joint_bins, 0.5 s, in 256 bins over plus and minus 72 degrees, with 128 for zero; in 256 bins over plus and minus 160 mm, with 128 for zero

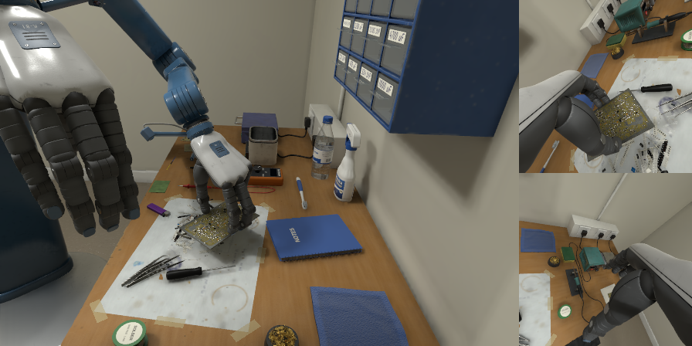R joints 46 13 -51 103 15 -99 53, 738 25 333, 0 0 -100, 100 0 0, 136, tips 21 -15 175, 30 148 177, 6 149 178, -18 150 173, -40 147 146. L joints 2 41 -25 111 14 -63 41, 617 327 76, 0 3 -100, -100 -6 -1, 84, tips 21 -14 177, 34 -118 178, 8 -121 178, -14 -60 79, -31 -59 72. Torso joints 540. Camera 1131 -93 538, -61 65 -46, 71 70 4

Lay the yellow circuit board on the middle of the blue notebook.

128 128 128 128 128 128 128 255 128 128 128 128 128 128 128 128 128 128 128 128 128 128 128 150 145 114 96 185 160 69 130 128 128 128 128 128 128 128 128 128 128 128 128 128 128 128 128
